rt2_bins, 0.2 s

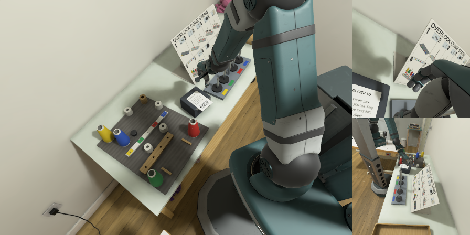R 12 -517 961, -4 -2 -100, -6 -100 3, 53, tips 15 13 124, 21 80 125, 4 81 125. Base. Camera 305 61 1636, -11 -54 -83, -92 37 -11

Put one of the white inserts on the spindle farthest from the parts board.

0 163 139 123 128 135 154 120 128 129 128 128 127 128 128 128 128 128 128 128
